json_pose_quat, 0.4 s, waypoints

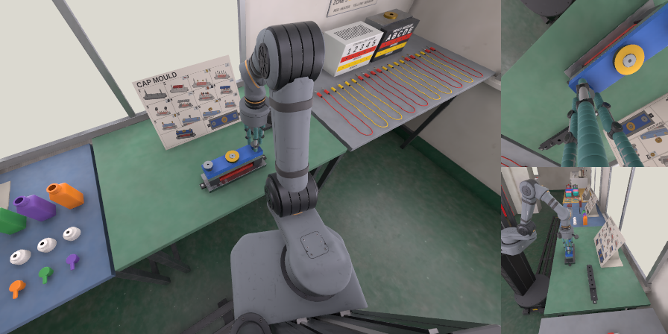R 515 73 129, -1 -2 -100, -43 90 -1, 33. Base. Head -8 57. Camera 10 159 744, 54 -7 -84, -13 -99 0
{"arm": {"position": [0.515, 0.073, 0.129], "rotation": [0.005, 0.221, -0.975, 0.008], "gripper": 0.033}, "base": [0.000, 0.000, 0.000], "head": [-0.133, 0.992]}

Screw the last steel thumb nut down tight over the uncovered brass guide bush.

{"arm": {"position": [0.514, 0.073, 0.129], "rotation": [0.005, 0.158, -0.987, 0.008], "gripper": 0.028}, "base": [0.000, 0.001, 0.000]}
